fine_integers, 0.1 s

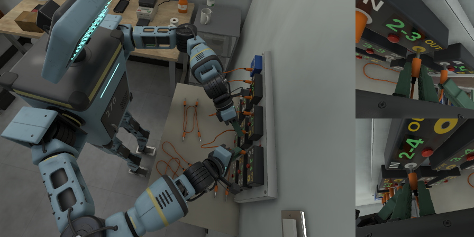R 621 -136 289, 63 65 -43, 0 -55 -84, 12. L 629 -47 282, 65 -45 -62, -1 -82 58, 13. Base. Camera 449 -366 896, -10 46 -88, 98 22 0
62082,-13561,28931,-20540,3908,-7251,1222,62881,-4668,28203,23909,2611,8818,1270,0,0,0

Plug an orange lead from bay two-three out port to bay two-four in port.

63471,-13557,28923,-20510,3927,-7288,0,64434,-4661,28193,23858,2606,8910,37,-4,-8,-2
